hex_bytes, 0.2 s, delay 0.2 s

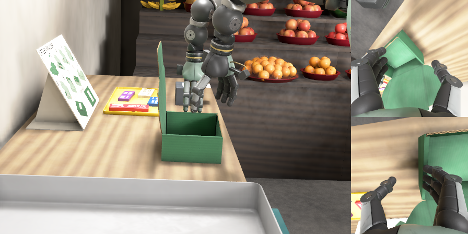R 75 430 1709, 0 100 0, -2 0 -100, 59, tips 0 -39 144, 23 37 146, 0 37 146, -23 37 146. L 109 341 1389, -11 97 22, -72 7 -70, 100, tips 0 60 145, 23 -58 147, 0 -57 147, -23 -58 147. Base. Camera 1309, 1 27 96, 100 -4 0

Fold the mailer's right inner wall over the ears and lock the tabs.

80080085F80080080086580080080080080F804800800800800800800800800800800800800347800800800800800800800800800800800800800800800
